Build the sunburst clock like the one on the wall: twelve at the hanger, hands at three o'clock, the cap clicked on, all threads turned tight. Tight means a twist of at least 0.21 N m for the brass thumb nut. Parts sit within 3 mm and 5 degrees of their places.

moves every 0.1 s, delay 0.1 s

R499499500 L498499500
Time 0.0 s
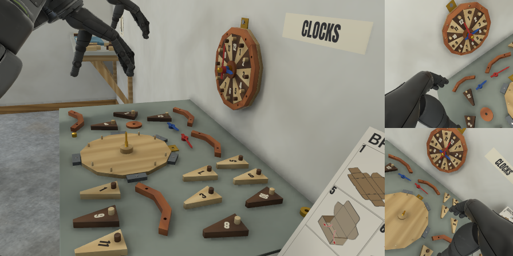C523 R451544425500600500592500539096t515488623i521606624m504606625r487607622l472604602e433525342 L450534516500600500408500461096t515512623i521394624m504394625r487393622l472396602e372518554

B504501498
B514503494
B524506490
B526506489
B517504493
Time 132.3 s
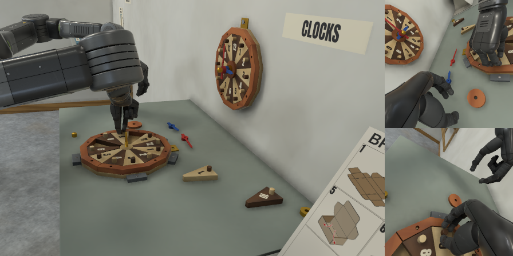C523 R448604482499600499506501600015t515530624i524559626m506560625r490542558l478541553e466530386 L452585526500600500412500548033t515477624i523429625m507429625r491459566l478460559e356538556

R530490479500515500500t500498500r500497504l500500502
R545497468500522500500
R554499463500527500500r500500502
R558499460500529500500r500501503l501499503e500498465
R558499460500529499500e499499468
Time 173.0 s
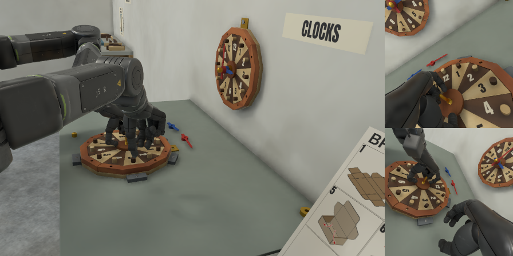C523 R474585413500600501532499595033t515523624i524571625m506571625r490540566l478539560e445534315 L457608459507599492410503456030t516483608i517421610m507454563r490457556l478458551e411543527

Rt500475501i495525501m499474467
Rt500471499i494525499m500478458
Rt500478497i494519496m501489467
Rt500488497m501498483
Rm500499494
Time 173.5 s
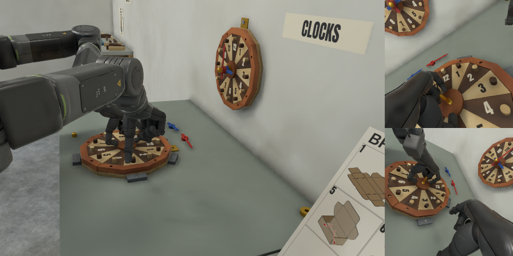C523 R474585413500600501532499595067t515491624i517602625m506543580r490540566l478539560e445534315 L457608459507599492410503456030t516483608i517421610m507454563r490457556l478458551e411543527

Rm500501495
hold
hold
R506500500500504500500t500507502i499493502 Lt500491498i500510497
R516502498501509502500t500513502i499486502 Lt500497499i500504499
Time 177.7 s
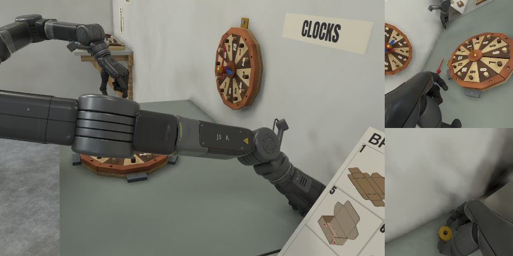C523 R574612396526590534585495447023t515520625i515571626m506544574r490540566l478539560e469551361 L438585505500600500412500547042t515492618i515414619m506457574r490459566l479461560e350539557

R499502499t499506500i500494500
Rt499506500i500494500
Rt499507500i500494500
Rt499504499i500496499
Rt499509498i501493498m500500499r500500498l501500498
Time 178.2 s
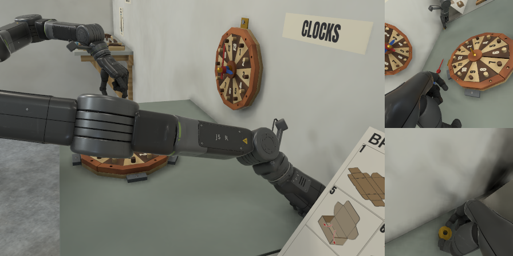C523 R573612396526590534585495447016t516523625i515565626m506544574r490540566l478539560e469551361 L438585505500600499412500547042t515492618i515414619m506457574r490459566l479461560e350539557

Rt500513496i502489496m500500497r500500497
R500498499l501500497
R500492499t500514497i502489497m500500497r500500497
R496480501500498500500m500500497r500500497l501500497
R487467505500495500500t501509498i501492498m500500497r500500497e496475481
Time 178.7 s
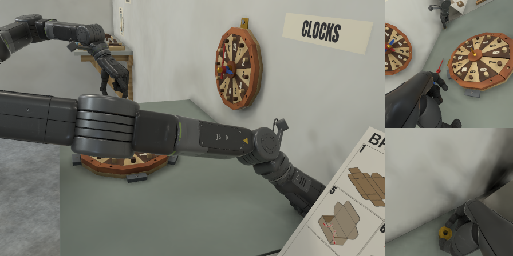C523 R573611396526590534585496447013t515525624i516563625m506544571r490540563l479539557e469551361 L438585505500600499412500547042t515492618i515414619m506457574r490459566l479461560e350539557

R472466513500490500500t500504499m500500497r500500497l500500498e493470470
R456476522500483500500t500502500i500495499m500500497r500501498l500500498e489474462
R445488529500478500500t501503499l500501499e487483461
R440493532500476500500t501505499i501494498l500501499e486486465
R439494532500476500500t501507499i501493498m500500499r499501499l500501499e487489471
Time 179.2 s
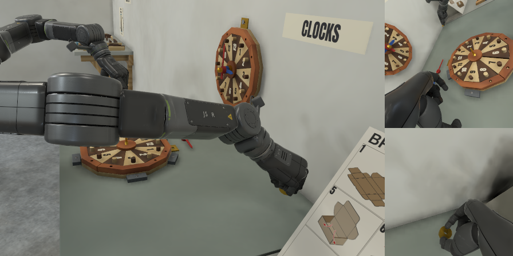C523 R558600404519590538594495466010t515528624i516561625m506544567r490540560l479540554e465539346 L438585505500600500412500547042t515492618i515414619m506457574r490459566l479461560e350539557

R439494533500475500500t501508498i501492497m500501498r499501498l500501498
R440494533500475501500t501509498
R439494533500475501500i501491497m500501498r500501498l500501498
R440493533501476501500m500500498e494495490 Le500501500
R439494533501476500500r500501499e495493494
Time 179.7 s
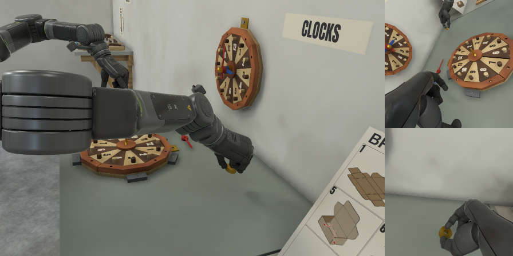C523 R528597421502591542600495506009t515529624i515561625m506545565r490542557l478541552e460536335 L438585505500600500412500547042t515492618i515414619m506457574r490459566l479461560e350539557

R440494533500475500500
R440494533500475500500
R440493534500476501500
R439494534500476501500t501507499i502492498r500501499e504492511
R440494533500476501500t501508498i502491497e506491517
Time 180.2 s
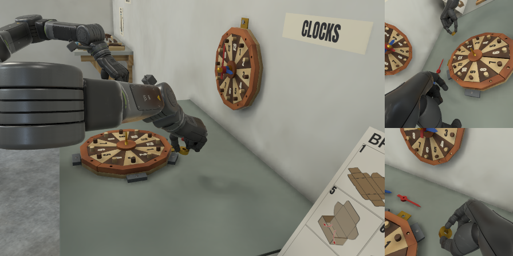C523 R497595437485591539589495546009t515529624i515561625m507545563r490542556l478542551e459533334 L438585505500600500412500547042t515492618i515414619m506457574r490459566l479461560e350539557

R440494533500476500500i502490497e507491521
R440494533501476500500t501509498i501489497e508493524
R441494533501476500500t501508498i501490497e509494528
R450493528501480500500t501509498i501489497
R466496518500487501500
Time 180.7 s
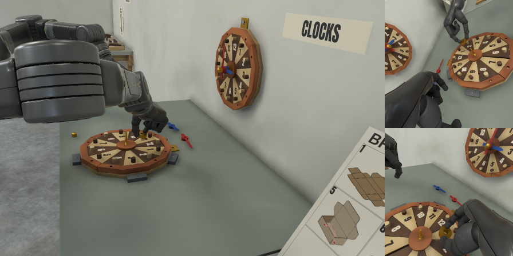C523 R467592454470591530562495578009t515529624i516561626m507545563r490543556l478542551e462529344 L438585505500600500412500547042t515492618i515414619m506457574r490459566l479461560e350539557

R481498509500493501500
R492498503t501508498
Rt501505499i501493497
Rt501503499i501494498m500500502r500499502l501499502
Rm500500503r500499503
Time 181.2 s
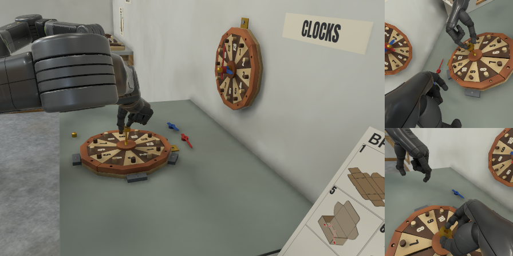C523 R457591459466590526552496585009t515529624i516561626m507545563r490543556l478542551e464528350 L438585505500600499412500547042t515492618i515414619m506457574r490459566l479461560e350538557

Ri501495499m500499504r500499503l501499503
hold
R500499498
hold
R500500498
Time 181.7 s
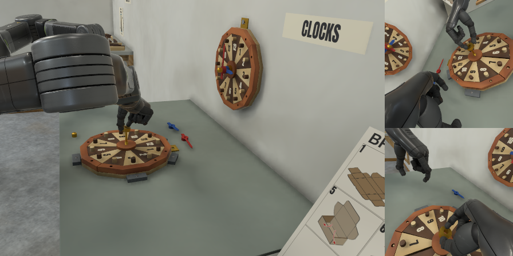C523 R457591459466590526552495585009t515528624i516560626m507544567r490542559l479541554e464528350 L438585505500600499412500547042t515492618i515414619m506457574r490459566l479461560e350538557

hold
hold
hold
R499499499502500496500
R498499498504501493500e498497496
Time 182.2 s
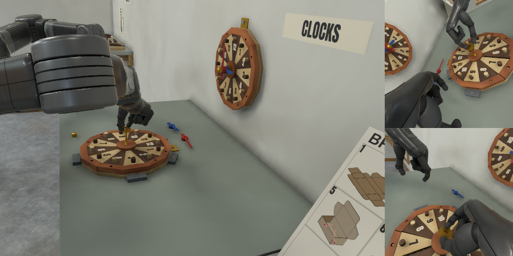C523 R457591459466590526552495585009t515528624i516560626m507544567r490542559l479541554e464528349 L438585505500600499412500547042t515492618i515414619m506457574r490459566l479461560e350538557

R497499498505501492500
R497498498505502492500
R498498498505502492500
R498499498505502492500
R498499498505501492500e501516492
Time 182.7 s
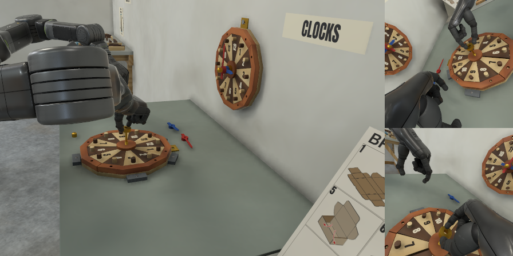C523 R457591459479592534553481583009t515528624i516560626m507544567r490542559l479541554e464531346 L438585505500600499412500547042t515492618i515414619m506457574r490459566l479461560e350539557

R498499498505501492500 Le501497499
R499501498503501495500
R499502499502501498500
R499505499
R499505499
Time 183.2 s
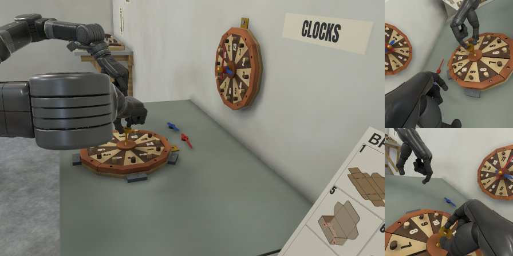C523 R457592458488591539552472581009t515528624i516560626m507544567r490542559l479541554e464538344 L438585505500600499412500547042t515492618i515414619m506457574r490459566l479461560e350538557

R499508499
R500512499
R499513499
R499512500
R499509500
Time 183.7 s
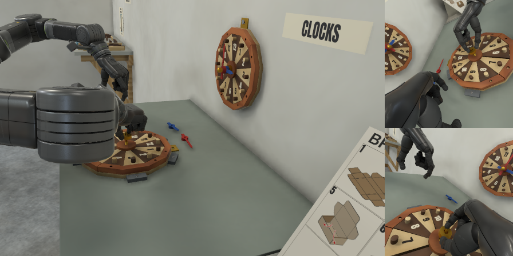C523 R457598458488591539552472581009t515528624i516560626m507544567r490542559l479541554e465542344 L438585505500600499412500547042t515492618i515414619m506457574r490459566l479461560e350538557

R500507499
R500504499
R500504499
Rt500504500i500494498r500500501
Rt500505500i501492498
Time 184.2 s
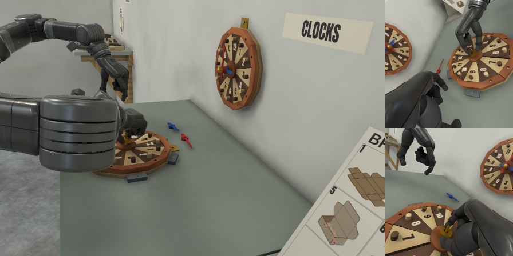C523 R457601459488591540552472581009t516528624i516560626m507544567r490542559l479541554e465546344 L438585505500600500412500547042t515492618i515414619m506457574r490459566l479461560e350538557

R500500499t500506499i500496499r500500499
Rr500500499
Rt500508498i500495498
Ri501494498m500501499l500500499 Lt500501500i500499501m500500501
Rr500500499 Lt500505503i501494504m500499512
Lt501511505i504487505m499490532
Rm500500499 Lt499516505i505484504m499462547
Lt497514502i506491502m500441538
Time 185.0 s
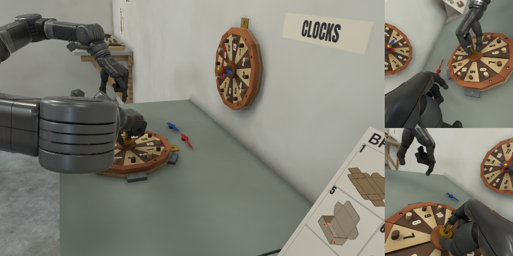C523 R457601458488591540552472581009t516528624i516560625m507545566r490542559l479541553e465546344 L438585505500600499412500547051t515498621i516407623m506456588r490459566l479461560e350538557

Lt502508500i505498501m501454519
Lt501504499i503498500m501473502
Lm501488500
Lm501492500
hold
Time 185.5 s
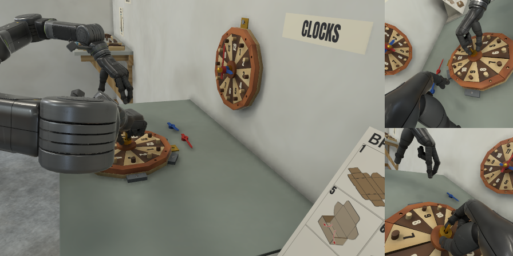C523 R457601458488591540552472581009t516528624i516560625m507544566r490542559l479541553e465546344 L438585505500600499412500547096t516512623i523397625m506398625r490459566l479461560e350538557

Rt500504499i500496499 Lt499490501i501505500m500507499
Rt500501500i500499500 Lt500485502i501510501m500512500
Rt500499500i500501500 Lt500484501i500510500m500512500
R500499499t500498500i500502500 Lt500488500m500512500
Rt500498500i500503500 L501499497500498500500t500489500i500506499m500512500
